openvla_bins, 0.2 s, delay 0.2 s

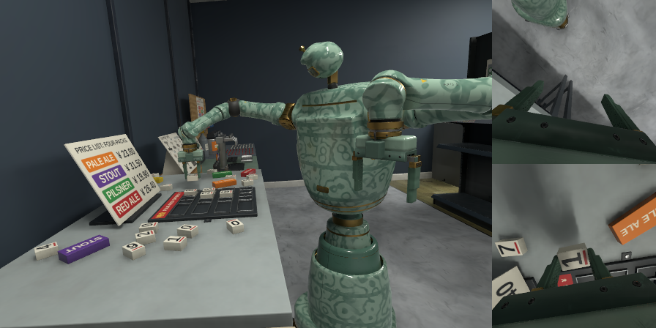R -253 56 1306, 6 98 19, 100 -7 2, 49. L 302 59 607, 6 98 18, 55 12 -82, 110. Base. Camera 1188, -7 -98 -18

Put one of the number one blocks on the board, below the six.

163 128 98 128 129 129 81 128 128 128 128 128 128 255 128 128 128
